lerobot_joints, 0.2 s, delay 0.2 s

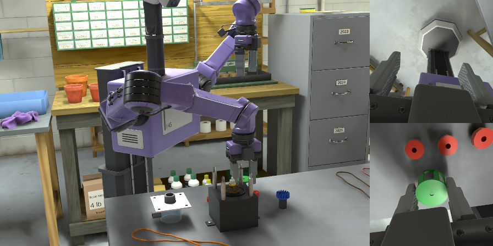R joints 121 38 58 117 -49 -82 139, 429 -119 33, 0 0 -100, -72 -69 0, 46. L joints 153 47 74 112 94 130 -161, 324 153 322, 0 0 -100, 0 -100 0, 94. Torso joints 683. Base. Camera 920 -1253 550, -50 82 -26, 86 51 -4
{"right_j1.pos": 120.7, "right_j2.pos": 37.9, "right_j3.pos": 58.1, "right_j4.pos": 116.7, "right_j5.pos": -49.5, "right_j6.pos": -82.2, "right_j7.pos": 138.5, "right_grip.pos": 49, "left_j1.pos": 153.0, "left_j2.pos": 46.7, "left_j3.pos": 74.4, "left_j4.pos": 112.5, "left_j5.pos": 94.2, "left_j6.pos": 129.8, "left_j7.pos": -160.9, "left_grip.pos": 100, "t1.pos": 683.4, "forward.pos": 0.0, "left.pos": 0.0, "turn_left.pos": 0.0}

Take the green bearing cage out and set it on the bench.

{"right_j1.pos": 120.7, "right_j2.pos": 37.9, "right_j3.pos": 58.0, "right_j4.pos": 116.8, "right_j5.pos": -49.7, "right_j6.pos": -82.1, "right_j7.pos": 138.6, "right_grip.pos": 62, "left_j1.pos": 153.0, "left_j2.pos": 46.7, "left_j3.pos": 74.4, "left_j4.pos": 112.5, "left_j5.pos": 94.2, "left_j6.pos": 129.8, "left_j7.pos": -160.9, "left_grip.pos": 100, "t1.pos": 683.3, "forward.pos": 0.0, "left.pos": 0.0, "turn_left.pos": 0.0}
